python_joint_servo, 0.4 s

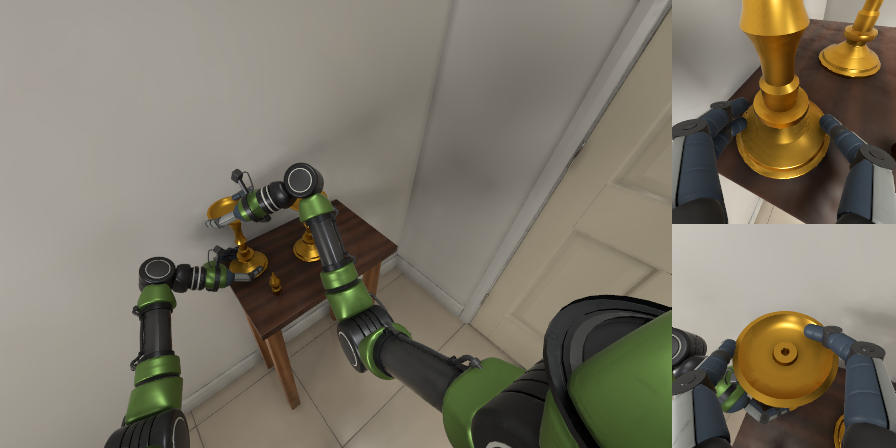R joints -8 37 97 60 -95 63, 724 23 1032, 72 51 -47, 61 -79 8, 91, tips 0 -62 146, 12 30 145, -12 63 146. L joints 0 30 73 66 -98 24, 720 28 829, 59 -66 -46, -78 -62 -11, 80, tips 0 49 145, 12 -46 147, -12 -49 146. Torso joints 466. Base. Camera 112 -29 1478, 69 -26 -67, -36 -93 0
right.servo_j([-0.141, 0.650, 1.695, 1.052, -1.654, 1.093])
right.gripper.move(0.091)
right.move_thumb(0.000, -0.062, 0.146)
right.move_index(0.012, 0.030, 0.145)
right.move_middle(-0.012, 0.063, 0.146)
left.servo_j([-0.003, 0.517, 1.283, 1.151, -1.709, 0.421])
left.gripper.move(0.080)
left.move_thumb(0.000, 0.049, 0.145)
left.move_index(0.012, -0.046, 0.147)
left.move_middle(-0.012, -0.049, 0.146)
torso.move(0.466)
base.move(0.000, 0.000, 0.000)

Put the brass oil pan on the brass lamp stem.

right.servo_j([-0.142, 0.641, 1.691, 1.050, -1.646, 1.081])
right.gripper.move(0.076)
right.move_thumb(0.000, -0.046, 0.147)
right.move_middle(-0.012, 0.037, 0.148)
left.servo_j([-0.004, 0.515, 1.276, 1.144, -1.707, 0.417])
left.gripper.move(0.079)
left.move_thumb(0.000, 0.049, 0.146)
left.move_middle(-0.012, -0.047, 0.147)
